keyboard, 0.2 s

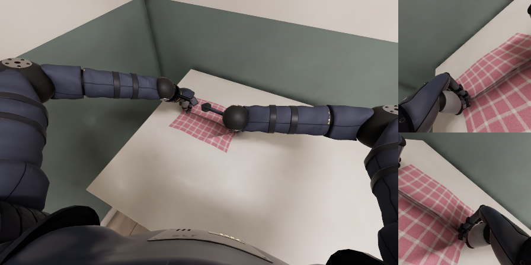R 140 538 386, 1 100 2, 47 -2 88, 0, tips 15 36 125, 22 48 125, 6 48 125, -13 47 122, -27 49 109. L -49 538 492, 1 100 2, -47 3 -88, 0, tips 14 -38 125, 20 -51 126, 4 -51 125, -13 -47 122, -27 -49 110. Base. Head 8 56. Camera 554, 0 83 56, 100 0 0

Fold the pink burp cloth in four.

R> r1 L> r1 index -1 0 -1
